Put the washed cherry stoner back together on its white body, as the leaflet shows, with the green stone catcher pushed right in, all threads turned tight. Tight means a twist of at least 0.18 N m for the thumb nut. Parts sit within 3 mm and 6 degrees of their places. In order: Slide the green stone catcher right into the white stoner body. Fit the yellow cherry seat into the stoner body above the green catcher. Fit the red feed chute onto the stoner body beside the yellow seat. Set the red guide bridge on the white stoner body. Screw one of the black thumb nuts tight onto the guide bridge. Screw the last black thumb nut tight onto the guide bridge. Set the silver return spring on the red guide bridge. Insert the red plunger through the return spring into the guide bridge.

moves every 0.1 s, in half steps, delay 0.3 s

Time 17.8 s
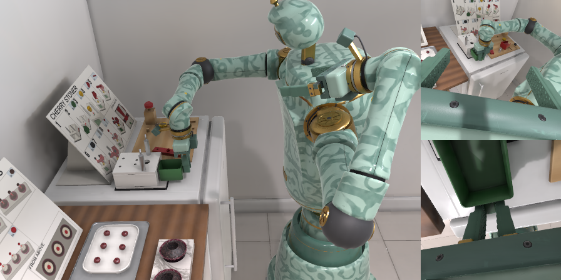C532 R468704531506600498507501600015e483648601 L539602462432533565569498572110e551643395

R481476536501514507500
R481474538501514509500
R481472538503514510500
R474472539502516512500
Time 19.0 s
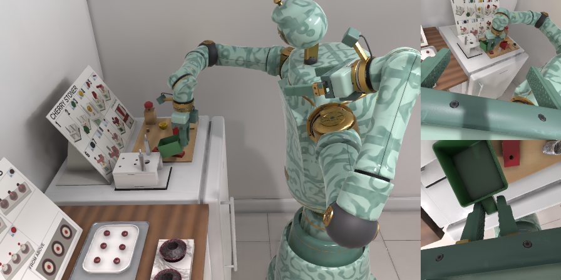C532 R465689550495600500529501596019e487639618 L541601461432533565569499572110e551643395

hold
hold
hold
hold
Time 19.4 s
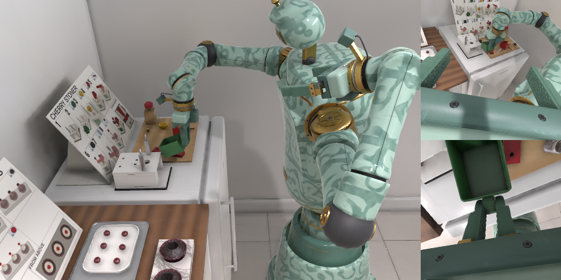C532 R466689549497600499526501596015e487639619 L540602462432533565569498572110e551643395

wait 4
R494508504
R501508503
R513508501
R521508496501500503500
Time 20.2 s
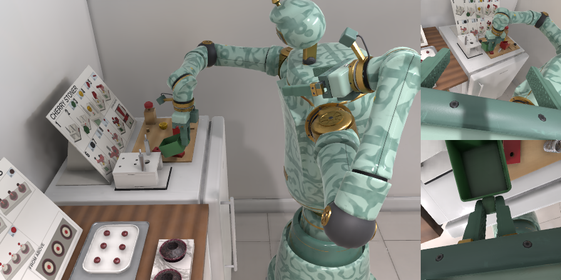C532 R467689549497600500527501596015e487639618 L540602462432533565569498572110e551643395

R522516477504494512500
R515526457506488522500
R508534443506486528500
R502538441505484530500
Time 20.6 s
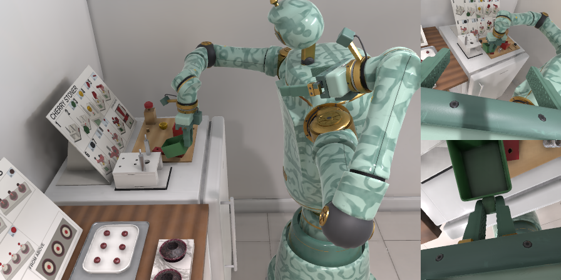C532 R469691548494600501528501596015e487640619 L539602462432533565569498572110e551643395

R497536449506486528500
R492534456507486526500
R487528469504488521500
R483524483502492516500e498500473
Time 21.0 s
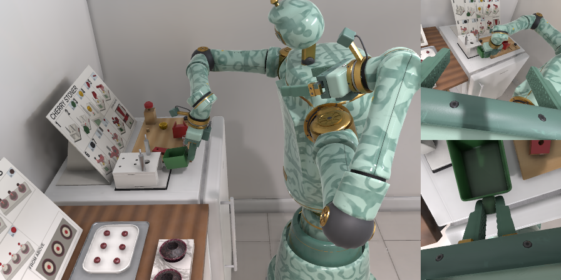C532 R470700536472596505517500599015e484641605 L540602462432533565569498572110e551643395

R488514493501496509500
R496504499500498504500
hold
hold
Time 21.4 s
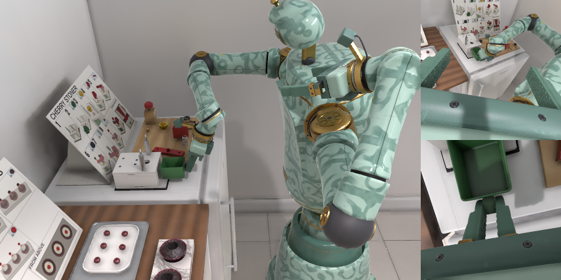C532 R467705532461592505511499599015e483642600 L540602462432533565569498572110e551643395

R499500502499500497500
R499502502499498493500
R497502503
R493500501
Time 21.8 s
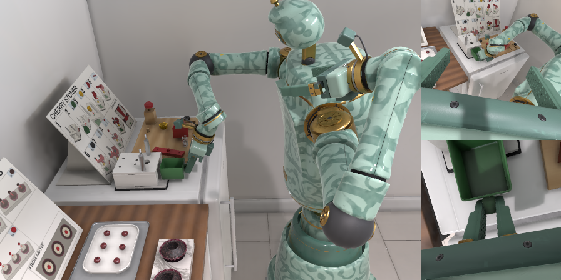C532 R467705531460592505511499599015e483641599 L540602462432533565569498572110e551643395

R491500501
R489500500
R488500502
R488500504
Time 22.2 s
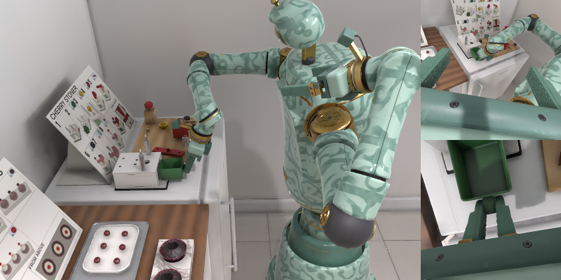C532 R466705532463593504510499600015e483642600 L540602462432533565569498572110e551643395

R493500501
R497500501
hold
hold
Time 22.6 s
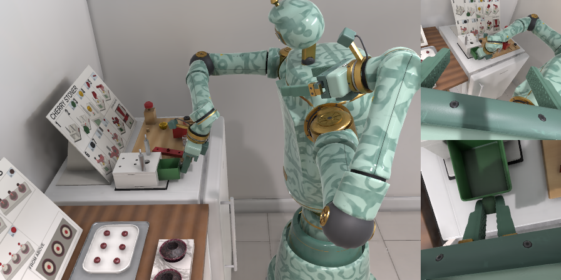C532 R463705532463593504509500600015e483642601 L540602462432533565569498572110e551643395

R488500502
R478500502500500500510
R466502504500500500509
R462502504
R455500504
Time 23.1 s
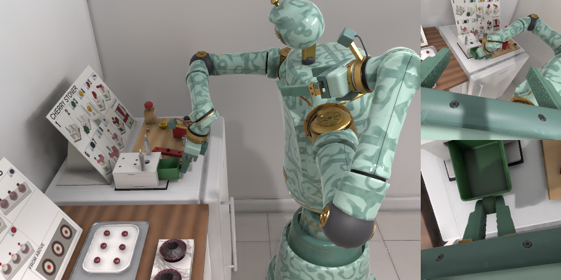C532 R462705532463593504509500600015e483642601 L540602462432533565569498572110e551643395

R454500503
R455500504
R460500503
R471498503
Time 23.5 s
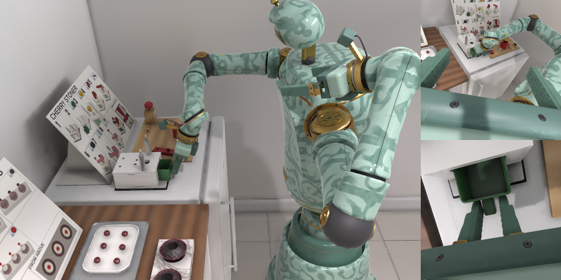C532 R454705533463593504509500600024e483643601 L540602462432533565569498572110e551643395

R480498503
hold
hold
hold
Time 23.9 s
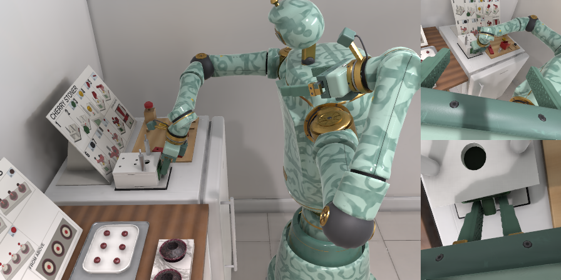C532 R446706533463593504509500600024e483644600 L540602462432533565569498572110e551643395

R520492499
R537482500
R540478514501498503500
R527480535501496503500
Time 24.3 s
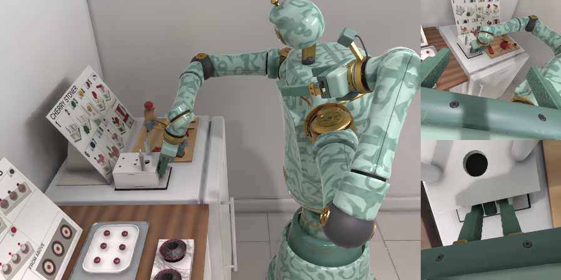C532 R445706533463593504509500600024e483644600 L540602462432533565569498572110e551643395

R515480566500492504500
R504476592500488506528
R500476603499484508500
R496478602501482509500
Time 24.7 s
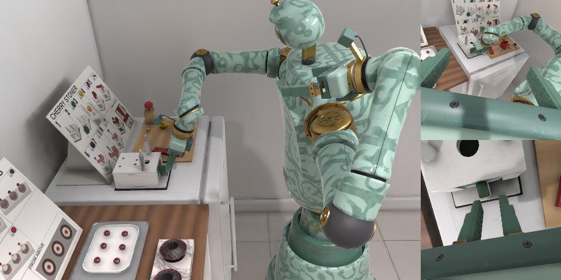C532 R452701537461592503507500600024e484640609 L540602462432533565569498572110e551643395

R492480600500480511500
R490480601499478513500
R489480603497476512500
R489482603497476514500
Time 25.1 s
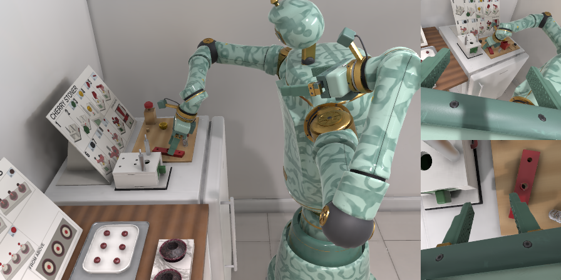C532 R452697556456590498497500600052e491638627 L540602462432533565569498572110e551643395

R489484603497476514500
R488486601497478514500
R485490602496480511500
R483492601496480511500
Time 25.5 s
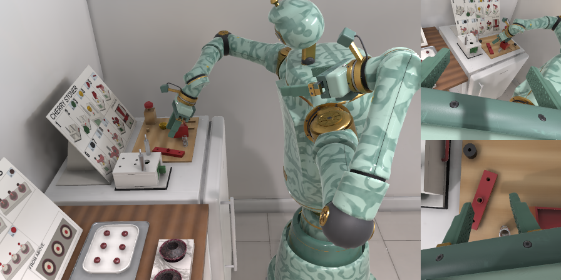C532 R449693577448585489480501598052e507640649 L540602462432533566569498572110e551643395

R483498601496482509500
R480504598497486507500
R481516574498490506500
R483524547499494504500
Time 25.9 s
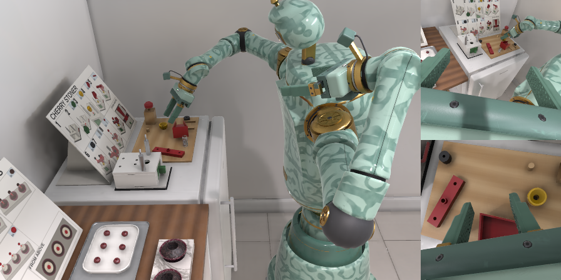C532 R447691598444580478465501594052e527643663 L540602462432533565569498572110e551643395

R491518522
hold
R500500500
hold
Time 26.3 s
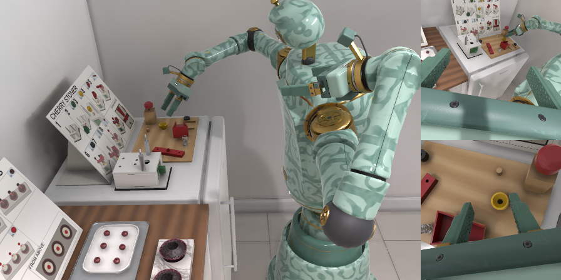C532 R443694614442577471457502590052e536644667 L540602462432533565569498572110e551643395

R498502499
R493518497
R484536496e478502491
R483544495501498498500e474504490
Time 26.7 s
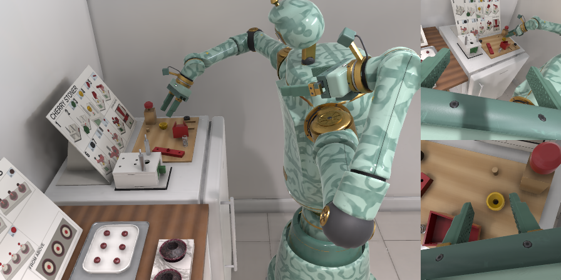C532 R442695615442576471457502590052e536645667 L540602462432533565569498572110e551643395

R484540496e478506491
R491536496
R493526495
R497514497
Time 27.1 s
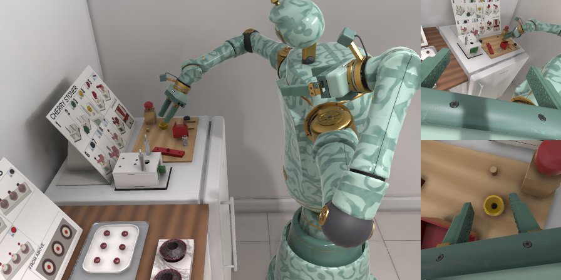C532 R439702614443577471457502590052e532645665 L540602462432533565569498573110e551643395

R498506499
hold
R500500500
R501500498500500500460
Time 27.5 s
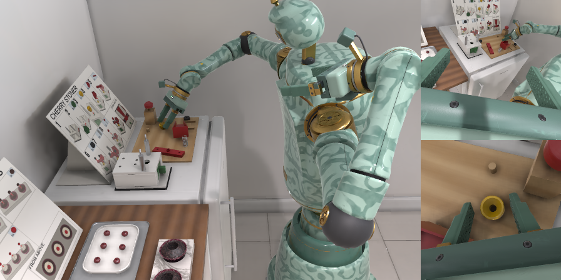C532 R438707613443577471457502590052e530647664 L540602462432533565569498572110e551643395

R501500498500500500460
R502498501500500500460
R502498501500500500490
R500498500499500502490
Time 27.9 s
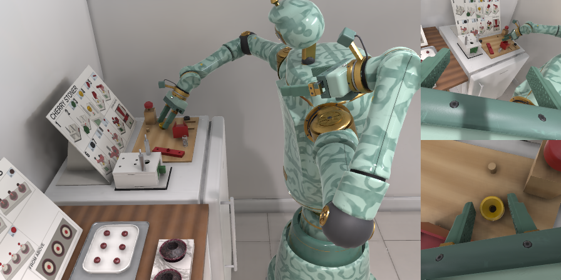C532 R437707613443577471457502590033e529647664 L540602462432533565569498572110e551643395

R500500500500500500490
hold
hold
hold
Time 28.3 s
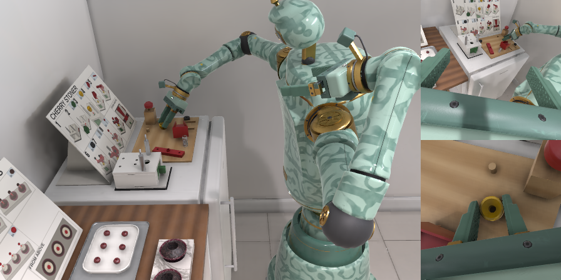C532 R438707613443577471457502590033e529647664 L540602462432533565569498572110e551643395

hold
R501478498
R502460494
R507452473499502502500
R511456446499504502500
R516458422500508500500
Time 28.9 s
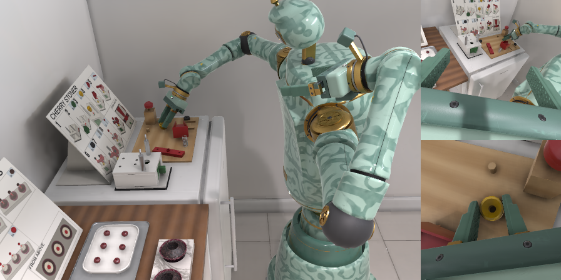C532 R438706613443577471457502590033e530647664 L540602462432533565569498572110e551643395

R517456408501512498500e455484478
R518458400500516500500e442480468
R518462400500518500500
R517464399500520500500
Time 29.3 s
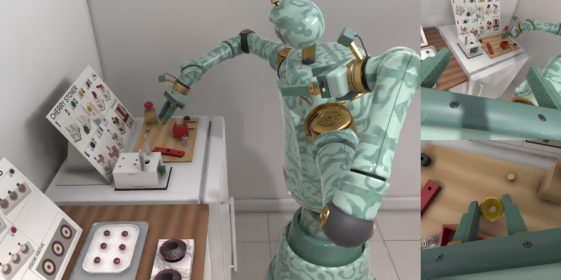C532 R440697604442577473460502591033e527645663 L540602462432533565569498572110e551643395

R514466400500522500500
R513468397500522500500
R513472397501524498500e416462404
R508474398501524498500
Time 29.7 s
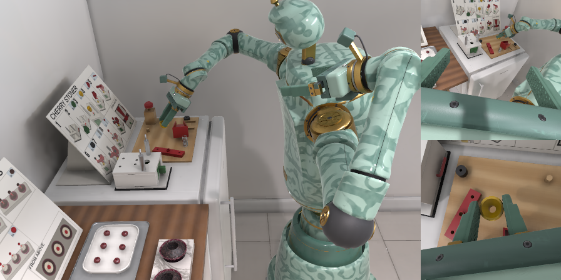C532 R443689583439577481472501596033e514641655 L540602462432533565569498572110e551643395

R505476396500524500500
R501484395500520500500
R492492396500518500500e455462376
R480508404500516500500e468462380
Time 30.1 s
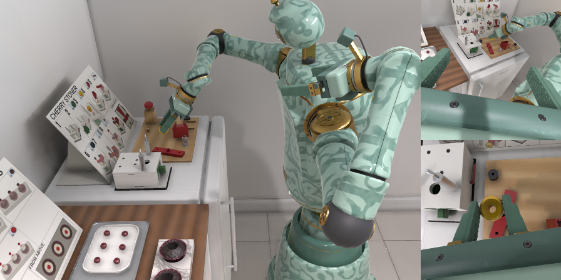C532 R445683562438578492488501599033e497634636 L540602462432533565569498573110e551643395

R467520420499514502500e478480392
R462528448499510502500e486506432
R468528478498506499500e492518467
R482518497
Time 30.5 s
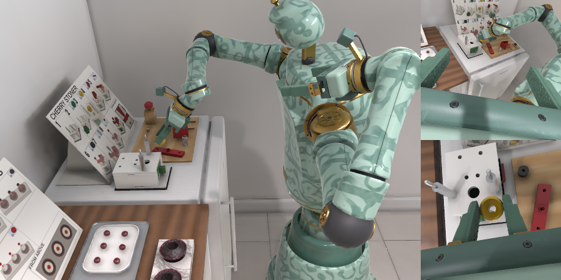C532 R443682538437578502504501600033e486626605 L540602462432533565569498573110e551643395

hold
hold
hold
R485504500
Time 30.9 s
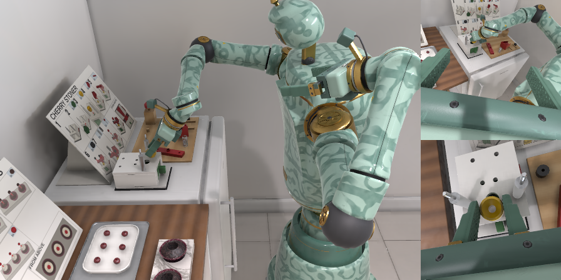C532 R437687534438578504509502600033e484629601 L539602462432533565569498572110e551643395

R473510502502500501500
R474514500
R483514500
R492512499
